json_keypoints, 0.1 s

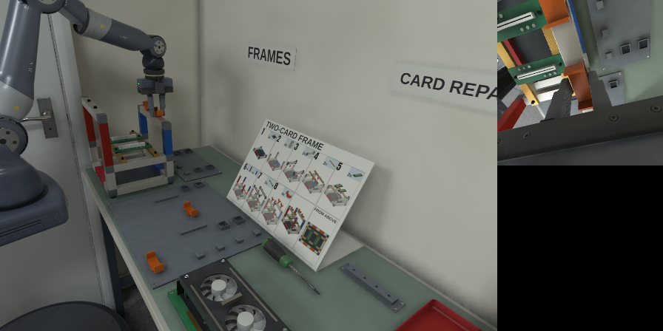R 531 27 241, 0 0 -100, 98 -20 0, 26. Base. Camera -62 -953 547, 68 61 -41, 68 -73 5
{"arm": {"points": [530.8, 27.1, 360.6, 508.6, 31.5, 240.5, 553.9, 22.1, 240.7]}, "base": [0.0, 0.0, 0.000]}

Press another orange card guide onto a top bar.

{"arm": {"points": [531.1, 27.2, 362.3, 505.6, 32.3, 242.2, 557.6, 21.5, 242.5]}}
